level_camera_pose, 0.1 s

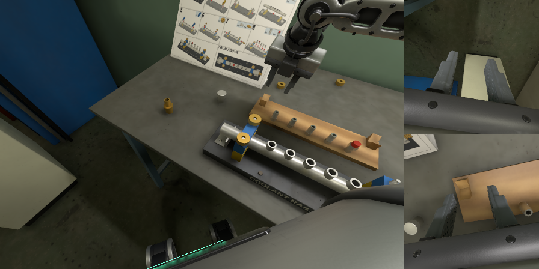R 218 295 393, 7 97 22, 84 6 -54, 43. L -413 171 134, -8 99 6, -62 0 -78, 37. Base. Head -17 54. Camera 387, 0 80 59, 100 0 0
R555574348507597522584506446043 L397543284492599506438500422037 B500500500 E500500

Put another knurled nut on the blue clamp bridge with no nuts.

R563578360506595530595504469043
